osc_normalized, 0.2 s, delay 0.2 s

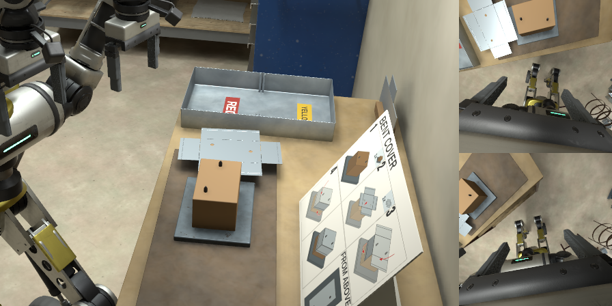R 318 -124 374, 0 0 -100, 0 -100 0, 110. L 305 156 321, 0 0 -100, 0 -100 0, 110. Base. Camera 993 -711 891, -39 73 -57, 86 50 5

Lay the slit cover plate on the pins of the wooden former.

[0.000, 0.000, 0.000, 0.000, 0.000, 0.000, -1.00, 0.018, 0.178, -0.127, 0.007, -0.053, 0.090, -1.00, 0.000, 0.000, 0.000]
